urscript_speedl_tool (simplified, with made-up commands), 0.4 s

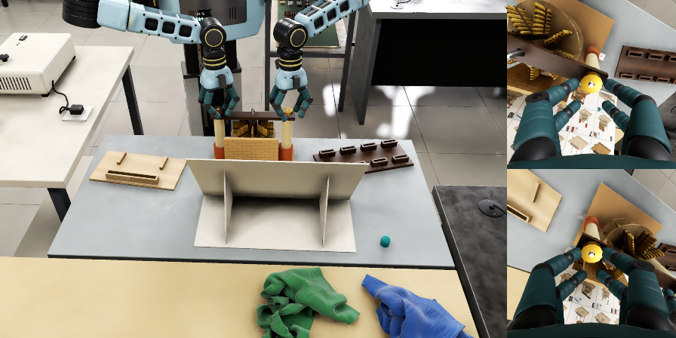R -102 733 1095, 5 99 -9, 90 0 44, 24, tips 19 -19 131, 19 21 131, -19 14 130, -19 -15 130. L 93 732 1084, 3 99 -10, 94 0 33, 33, tips 18 25 131, 19 -25 132, -19 -24 131, -19 24 131. Base. Camera 1754, -1 65 76, 100 1 0

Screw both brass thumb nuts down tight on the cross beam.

right: speedl(in_tool([0.003, 0.016, -0.003, -0.09, 0.01, -0.91]), a=5)
right: rq_move(189)
right: set_thumb([-0.001, -0.019, 0.003])
right: set_index([0.000, 0.019, 0.003])
right: set_middle([0.000, 0.004, -0.001])
right: set_ring([0.000, -0.004, -0.001])
left: speedl(in_tool([0.003, -0.007, 0.001, 0.04, 0.00, 0.38]), a=5)
left: rq_move(230)
left: set_thumb([0.000, -0.011, 0.000])
left: set_index([0.000, 0.011, -0.001])
left: set_middle([0.000, 0.015, 0.000])
left: set_ring([0.000, -0.016, 0.000])
set_base([0.000, 0.000, 0.000])
